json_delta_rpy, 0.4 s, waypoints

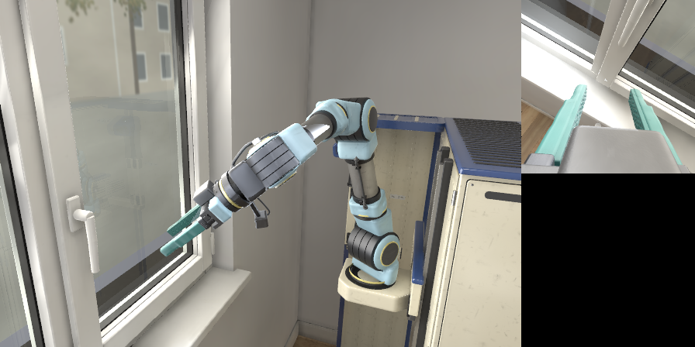R 680 -451 1343, 18 -74 -65, -90 -38 18, 48. Camera 1214 -56 1666, -89 -36 -29, -38 92 1

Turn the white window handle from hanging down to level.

{"arm": {"position": {"x": 23.0, "y": -144.9, "z": -52.4}, "rotation": {"roll": -10.7, "pitch": -15.6, "yaw": -19.7}}}
